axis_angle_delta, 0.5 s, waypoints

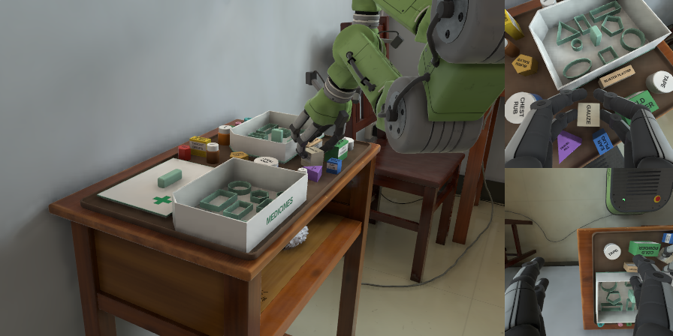R 389 -397 134, 0 0 -100, 0 100 0, 126, tips 18 -74 147, 18 74 147, -18 74 147, -18 -74 147. L 421 -185 52, 44 -25 -87, -49 -87 0, 8, tips 18 14 143, 18 -10 142, -18 -22 146, -18 22 146. Base. Camera 30 767 405, 45 -81 -37, -87 -49 2

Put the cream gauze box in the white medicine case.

right position: 0.0 0.0 0.0; rotation: 0.13 0.96 0.24 0.1; index: 0.0 0.0 0.0; middle: 0.0 0.0 0.0
left position: -0.7 6.0 4.8; rotation: -0.01 0.00 1.00 7.1; gripper: 2.7; thumb: 0.0 0.8 0.3; index: 0.0 -1.1 0.4; middle: 0.0 0.2 0.0; ring: 0.0 -0.2 0.0
base: 0.0 0.0 0.0
